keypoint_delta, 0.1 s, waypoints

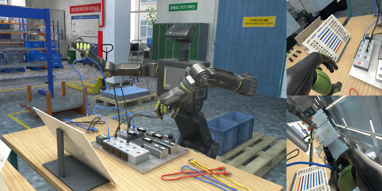R -317 136 1461, 13 74 -65, 48 -62 -61, 0, tips 18 36 107, 19 52 109, 7 45 63, -10 43 56, -22 42 51. L 108 323 1036, -2 97 24, 100 1 7, 33, tips 15 -23 124, 24 -71 125, 6 -71 125, -10 -40 66, -21 -39 60. Base. Camera 612, 1 23 97, 100 -3 0

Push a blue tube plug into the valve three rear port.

R498501504500499499500499500t500508496i501493496m500500500r500500500l500500500 L498498504505501499496501498t500500500r500500499l500500500 B504521499
